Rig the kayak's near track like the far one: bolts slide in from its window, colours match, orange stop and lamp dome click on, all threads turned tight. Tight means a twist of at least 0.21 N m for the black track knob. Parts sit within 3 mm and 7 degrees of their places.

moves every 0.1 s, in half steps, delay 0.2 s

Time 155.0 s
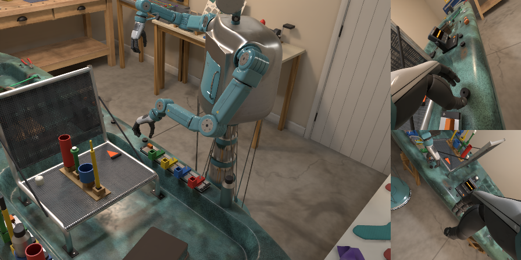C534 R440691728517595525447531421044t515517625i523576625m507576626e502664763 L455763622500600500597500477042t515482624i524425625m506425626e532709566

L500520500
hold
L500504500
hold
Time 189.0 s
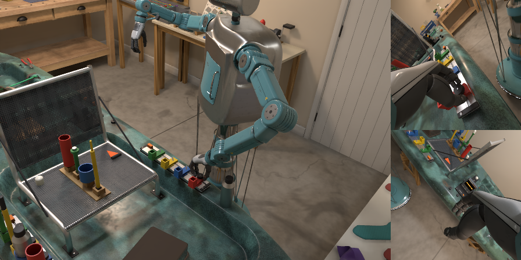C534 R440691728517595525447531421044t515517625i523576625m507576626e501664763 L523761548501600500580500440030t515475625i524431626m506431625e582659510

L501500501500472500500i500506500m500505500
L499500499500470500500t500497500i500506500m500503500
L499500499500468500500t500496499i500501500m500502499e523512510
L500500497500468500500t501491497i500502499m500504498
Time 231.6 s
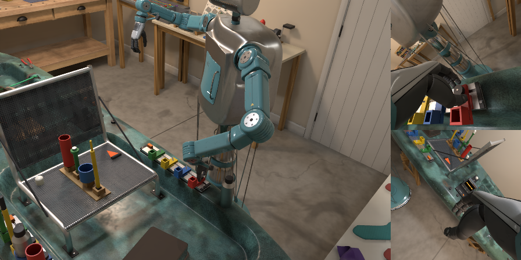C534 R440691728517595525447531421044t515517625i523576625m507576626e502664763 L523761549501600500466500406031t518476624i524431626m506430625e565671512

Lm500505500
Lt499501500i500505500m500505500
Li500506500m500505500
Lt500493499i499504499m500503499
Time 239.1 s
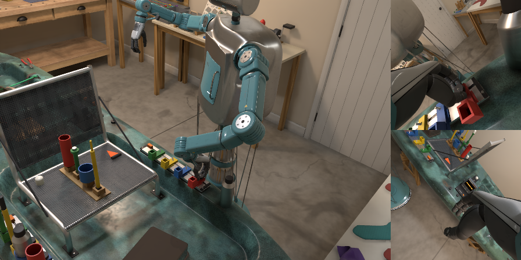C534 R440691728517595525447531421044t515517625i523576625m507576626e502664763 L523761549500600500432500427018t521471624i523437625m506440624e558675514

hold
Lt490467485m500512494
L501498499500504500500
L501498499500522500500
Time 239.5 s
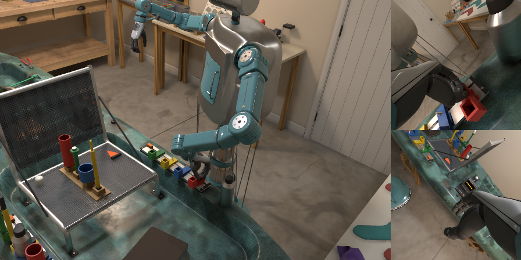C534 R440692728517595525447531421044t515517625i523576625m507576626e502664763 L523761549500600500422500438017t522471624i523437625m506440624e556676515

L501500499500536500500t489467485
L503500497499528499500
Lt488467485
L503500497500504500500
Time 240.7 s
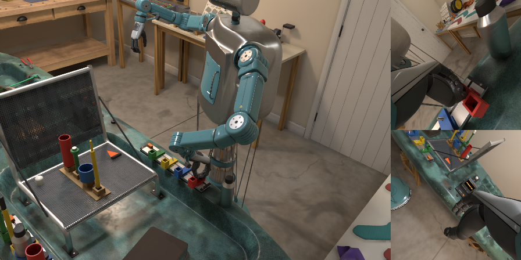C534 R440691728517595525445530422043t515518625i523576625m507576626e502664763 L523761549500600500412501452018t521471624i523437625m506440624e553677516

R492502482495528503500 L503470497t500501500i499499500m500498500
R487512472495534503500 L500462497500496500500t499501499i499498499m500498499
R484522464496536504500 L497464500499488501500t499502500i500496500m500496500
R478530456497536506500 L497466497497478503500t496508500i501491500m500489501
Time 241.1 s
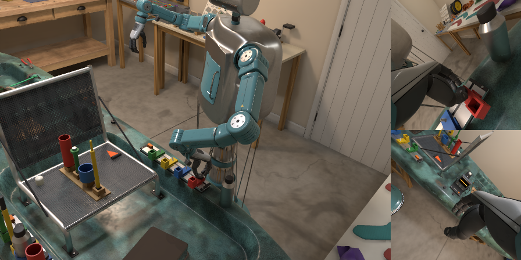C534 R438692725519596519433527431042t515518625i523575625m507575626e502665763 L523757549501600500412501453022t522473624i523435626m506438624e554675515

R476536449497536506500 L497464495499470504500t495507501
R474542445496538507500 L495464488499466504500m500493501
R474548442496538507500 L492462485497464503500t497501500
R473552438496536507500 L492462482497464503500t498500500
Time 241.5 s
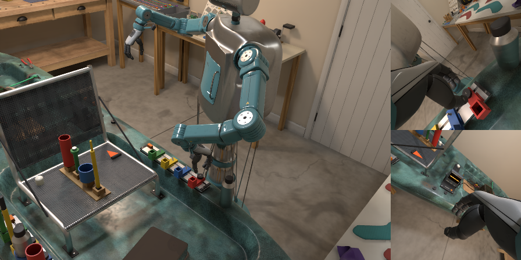C534 R434699715520597512416523452042t515518625i523575625m507575626e500670760 L523749548498600499422498438038t518480624i523427625m506428625e559671512

R472554435496536507500 L490464481497464503500
R471556434499536507500 L489464477495464503500
R471558434499538507500 L487464475495464503500
R469560432499538507500 L486464474496464502500
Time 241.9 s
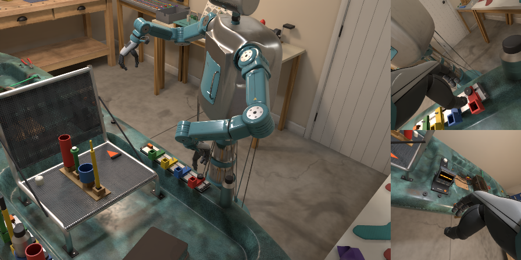C534 R427712699517598504404518480042t515518625i523575625m507575626e493683748 L520740543497600494444493417040t515481624i524426625m506426626e566662509

R471564434499536507500 L487464472496464502500
R471564434500536508500 L486464471496464502500
R472566435500536508500 L486466471496466502500
R473566438500538508500 L484466470496466502500
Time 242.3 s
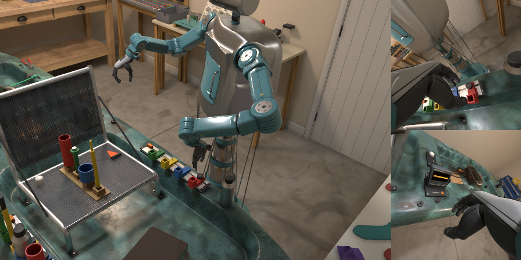C534 R420725684513599499401513507042t515518625i523575625m507575626e489694732 L517732537498599490469490406040t515481624i524426625m506426626e571656508

R474568439502538507500 L484466470494464500500
R476568443502536507500 L484466470494464500500
R476568446502536507500 L484468470494464500500
R479570452505538507500 L484470470494464500500
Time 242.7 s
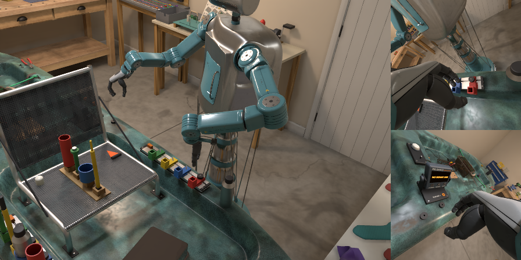C534 R415738672508600497405508531042t515518625i523575625m507575626e487699719 L515726531500599486491486401040t515481624i524426625m506426626e574653507

R482570460505538507500 L484470470494464500500
R487566470503534505500 L483470468494464500500
R490558478503530505500 L483470468496464499500
R495546488503524505500 L483472471496464499500
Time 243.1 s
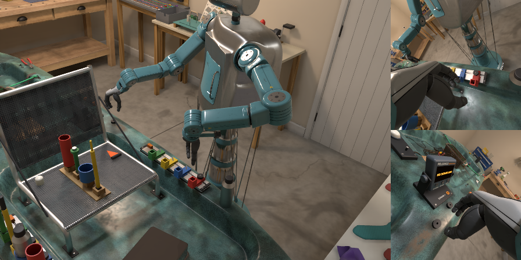C534 R410754662502600499419503558042t515518625i523575625m507575626e485701696 L511718523505598482521482404040t515481624i524426625m506426626e578648507

R498530496502516504500 L486474471496464499500
R500516500501508501500 L486476471496464499500
L484476473494464497500
L484478473494464497500
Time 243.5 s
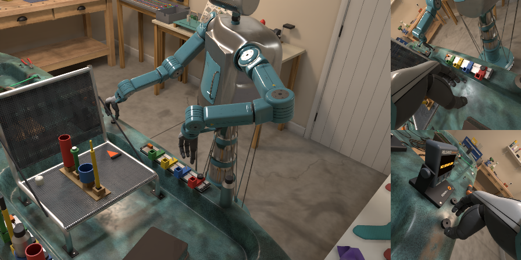C534 R409761660500600500427500568042t515518625i523575625m507575626e485700689 L508713517510598481543479412040t515481624i524426625m506426626e579647508

L486480474496464496500
L487484475496464496500
L489486479496466496500
L489488482497466497500
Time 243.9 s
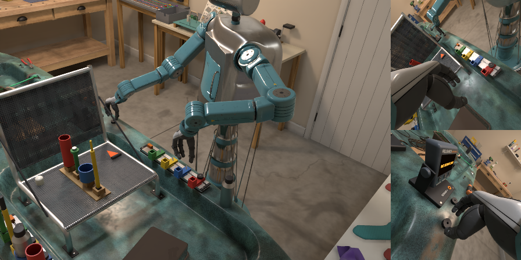C534 R409761660500600500427500568042t515518625i523575625m507575626e485700688 L505708511519597482567474430040t515481624i524426625m506426626e579646508

L491492484497466497500
L492496488496466496500
L494500492497470497500
L497502495499476499500
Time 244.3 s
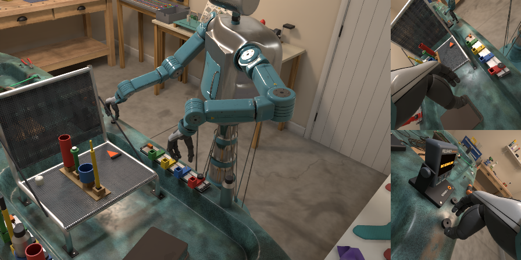C534 R409761660500600500427500568042t515518625i523575625m507575626e485700688 L503706508526595485582470450040t515481624i524426625m506426626e579646507

L500504497499484499500
L500504500499492499500
L500502500
L500500500
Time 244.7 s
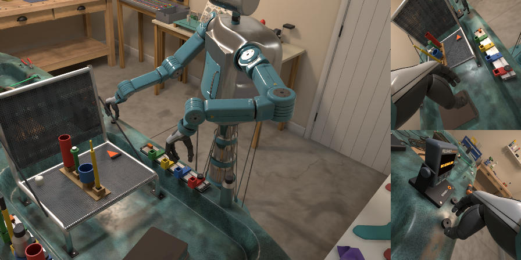C534 R409761660500600500427500568042t515518625i523575625m507575626e485700688 L503707507528595488587469461040t515481624i524426625m506426626e579646508

hold
hold
hold
R501500499
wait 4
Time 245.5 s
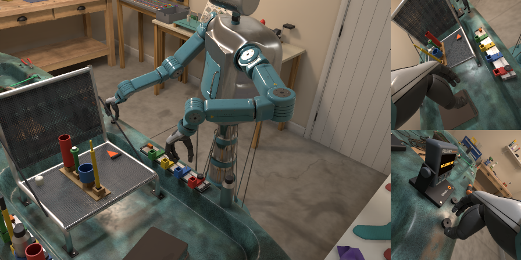C534 R410761660500600500427500568042t515518625i523575625m507575626e485700688 L503707507529595487587469462040t515481624i524426625m506426626e579646508

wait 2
R500510500500502500500
R500520503
R500526503
R500528503497500500500
R500524500
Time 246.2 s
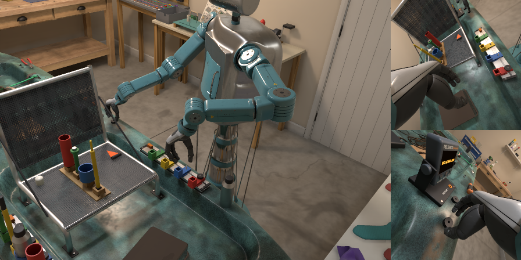C534 R410765661500600500427500569042t515518625i523575625m507575626e485700687 L503707507529595487587469462040t515481624i524426625m506426626e579646508

R500520500500500500500
R500512500
hold
hold
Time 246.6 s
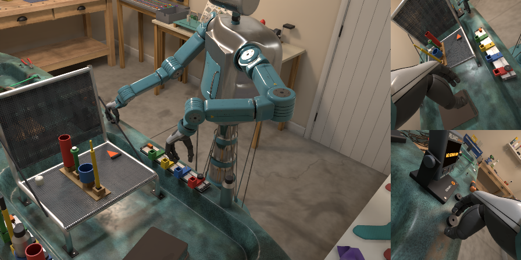C534 R409769661500600500427500569042t515518625i523575625m507575626e485700685 L503707507529595487587469462040t515481624i524426625m506426626e579646508

Rt500503500i500498500m500497500
Rt500505500i500496500m500494500
Rt500505500i500496500
Rt500505500i500496500m500494500
Rt500505500i500496500m500494500
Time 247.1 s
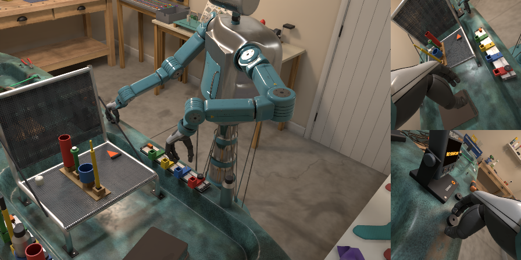C534 R410769661500600500427500569035t515522625i523572625m507571626e485700685 L503707507529595487587469462040t515481624i524426625m506426626e579646508

Rt500505500i500496500m500494500
Rt500505500i500496500m500494500
Rt500500499i500496500m500499499
Ri500496500
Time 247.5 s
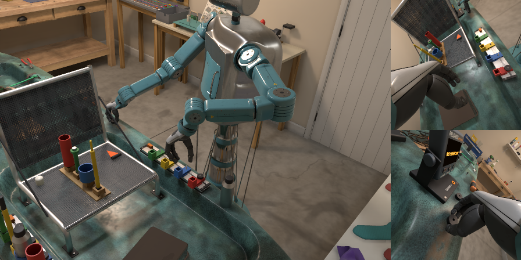C534 R410769661500600500427500569025t515526625i523567625m507565626e485700685 L503707507529595487587469462040t515481624i524426625m506426626e579646508

Ri500496500
Ri500495500
Rt500504500i500500499m500498500
Rt500509499i500499499m500496499
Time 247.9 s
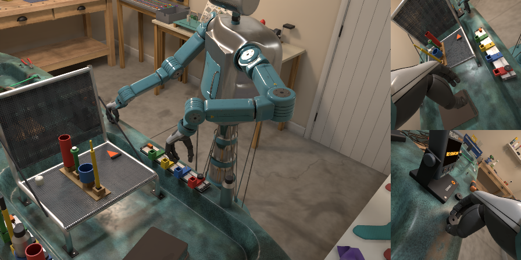C534 R410769661500600500427500569024t515525624i524563625m507565625e485700685 L503707507529595487587469462040t515481624i524426625m506426626e579646508

Rt501510498i500498499
R500498500t501507499
R500484500m499496499
R500470500i499496499
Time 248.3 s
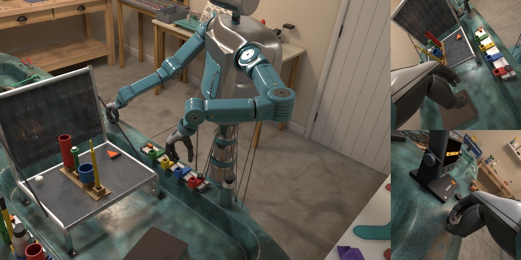C534 R410769661500600500427500569022t515527624i524564625m507564625e485700685 L503707507529595487587469462040t515481624i524426625m506426626e579646508

R500464500500494500500
R500464500500488500500
R501464501500478500500
R504464498500470500500e504506547
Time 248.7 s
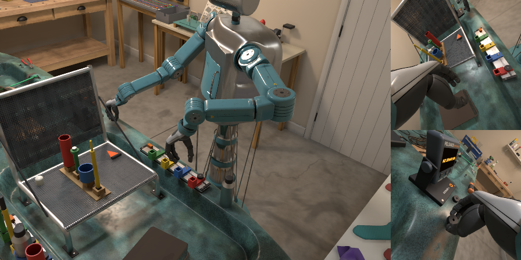C534 R410764661500600500426500568022t515527624i524563625m506564625e485701688 L503707507529595487587469462040t515481624i524426625m506426626e579646508

R507464498501464499500e503504551
R510466498501462499500
R513468498499464499500
R513468498499464499500
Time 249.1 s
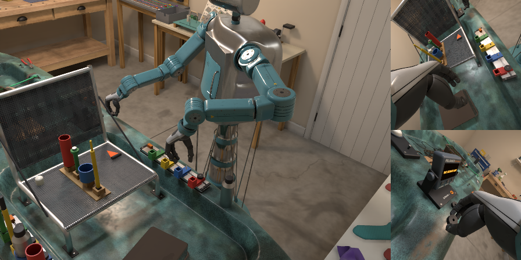C534 R411755660500600500412500548022t515527624i524563625m506564625e487703700 L503707507528595487587469462040t515481624i524426625m506426626e579646508

R514470496500462500500t500508498
R515470495500462500500
R520472496500464500500
R520472496500464500500
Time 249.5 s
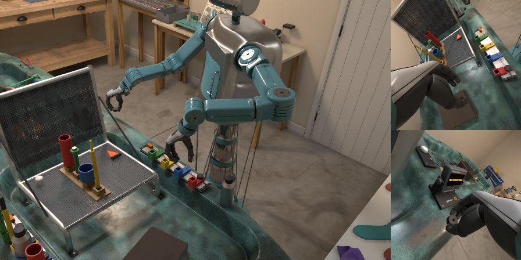C534 R414748660500600500402500522021t515527624i524563625m506564625e488703709 L503707507529595487587469462040t515481624i524426625m506426626e579646508

R520474496499462499500
R520474496499462499500
R522476496500464500500e498484541
R524476494500464500500
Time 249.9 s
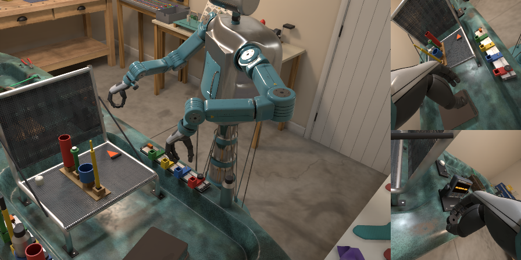C534 R417743659500600500400500497021t515527624i524563625m506564625e489701716 L503707507528595487587469462040t515481624i524426625m506426626e579646508

R524478494500462500500
R524478494500462500500
R524478494499464499500
R525478493499464499500
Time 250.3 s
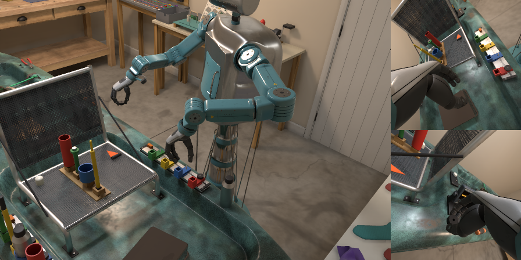C534 R422738658500600500405500470021t515527624i524563625m506564625e489698724 L503707507529595487587469462040t515481624i524426625m506426626e579646508

R527480494500462500500
R527482494500462500500
R527482494500464500500
R527482494499464499500
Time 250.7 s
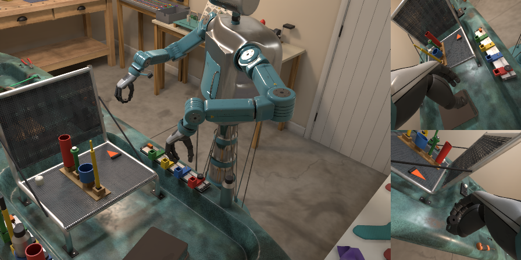C534 R428733656500600500417500444021t515527624i524563625m506564625e488694730 L503707507529595487587469462040t515481624i524426625m506426626e579646508

R528482493500462497500
R528482493500462500500
R528484493500462500500
R528486496500464500500
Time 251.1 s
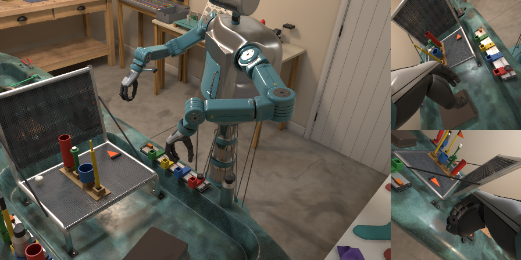C534 R434729655500600500435500424021t515527624i524563625m506564625e487690735 L503707507529595487587469462040t515481624i524426625m506426626e579646508

R528486493499464499500
R528486493499462499500
R529486494501462499500
R529486494500464500500
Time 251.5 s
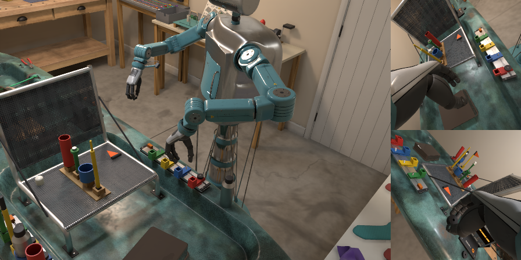C534 R441726653500600499462499407021t515527624i524563625m506564625e485686737 L503707507529595487587469462040t515481624i524426625m506426626e579646508

R528488493500464500500
R528490493500462500500t501507498m500496498
R528490493500462500500
R528490493500462500500
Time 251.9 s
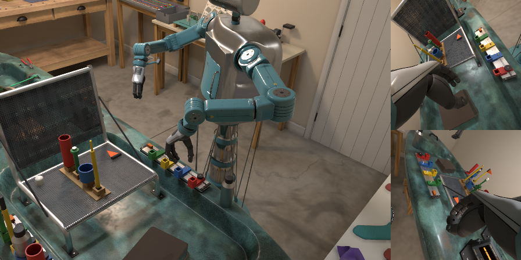C534 R446723652500600499485499401021t515527624i524563625m506564625e484685737 L503707507529595487587469462040t515481624i524426625m506426626e579646508

R528490493501462499500
R527492494501464499500
R527494494500464500500
R528494493500464500500
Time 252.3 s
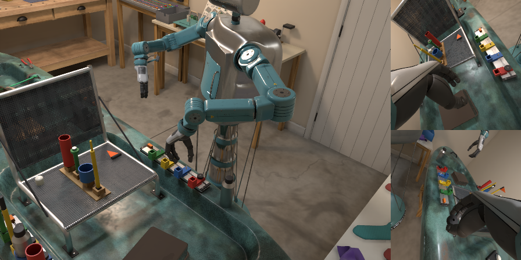C534 R453721650500600500518500402021t515527624i524563625m506563625e481684734 L503707507529595487587469462040t515481624i524426625m506426626e579646508

R528494493500462500500
R525494493500462500500
R524496494500464500500
R525498496501464499500
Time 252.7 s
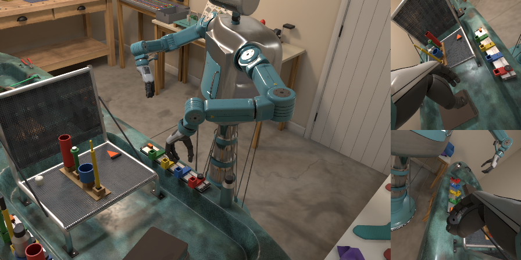C534 R459719649500600499544500410021t515527624i524563625m506563625e478684730 L503707507529595487587469462040t515481624i524426625m506426626e579646508

R524498494501462499500
R524500494500462500500
R522502493500464500500
R521504495500464500500
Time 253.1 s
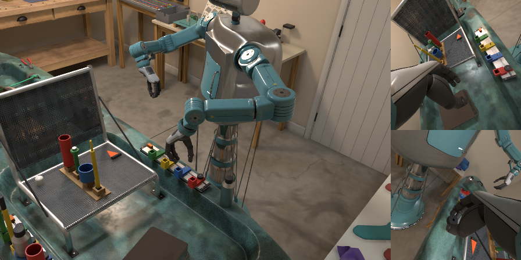C534 R464719648500600500567500426021t515527624i524563625m506563625e476684725 L503707507529595487587469462040t515481624i524426625m506426626e579646508

R521504495500462500500
R520506496500462500500
R520508496500464500500
R518510495500464500500
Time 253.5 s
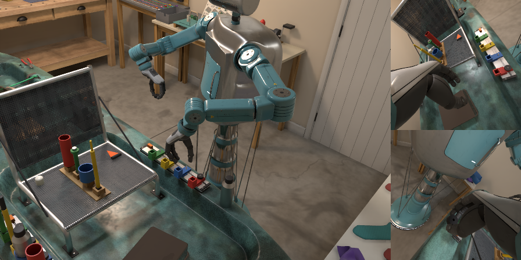C534 R468719647500600499583499444021t515527624i524563625m506563625e474684720 L503707507529595487587469462040t515481624i524426625m506426626e579646508

R515512495501462501500
R514514496500462500500e490494472
R511518497500464500500e485484478
R510520498500464500500e483482477
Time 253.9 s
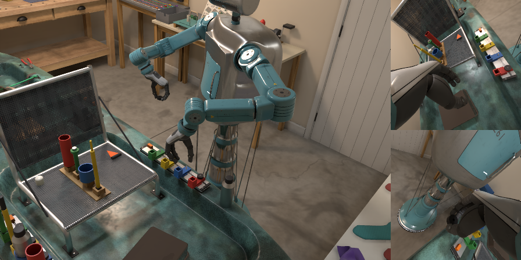C534 R473722646500600500596500473021t515527624i524563625m506563625e472684713 L503707507529595487587469462040t515481624i524426625m506426626e579646508

R507520498500466500500e486484477
R506520500500468500500e487484478
R503518500500476500500e492490482
R501514499500484500500
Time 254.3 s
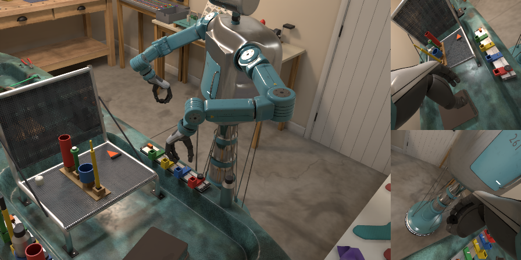C534 R474726645500600500600500499021t515527624i524563625m506563625e469680708 L503707507529595487587469462040t515481624i524426625m506426626e579646508

R500508500500492500500
hold
hold
hold
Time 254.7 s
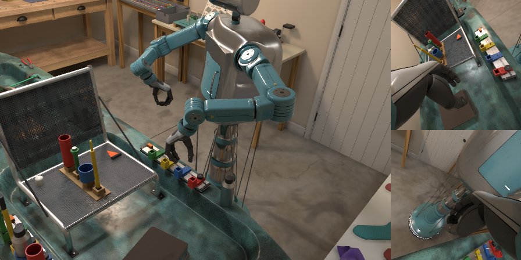C534 R475729645500600499600500510021t515527624i524563625m506563625e468680706 L503707507529595487587469462040t515481624i524426625m506426626e579646508

B500500502
B501500508
B501500517
B502500527
B503500535
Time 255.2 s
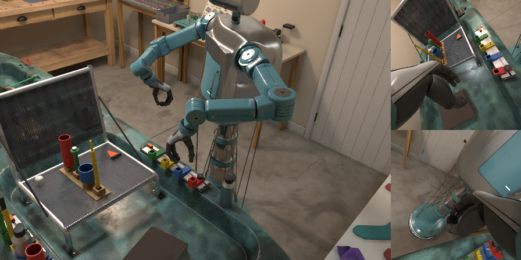C534 R475729644500600499599500511021t515527624i524563625m506563625e468680705 L504707507529595488587469463040t515481624i524426625m506426626e581646508

B503500543
B504500550
B504500557
B505500563
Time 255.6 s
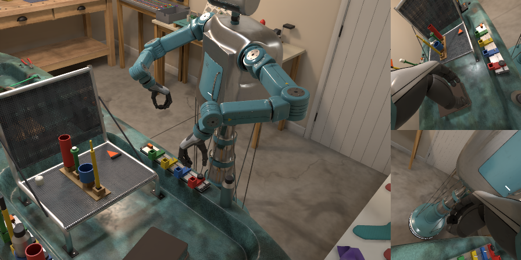C534 R474729634501600500597499523021t515527624i524563625m506563625e458680691 L520707500530595491591469474040t515481624i524426625m506426626e598646512

B505501568
B505501572
B506500576
B506500578
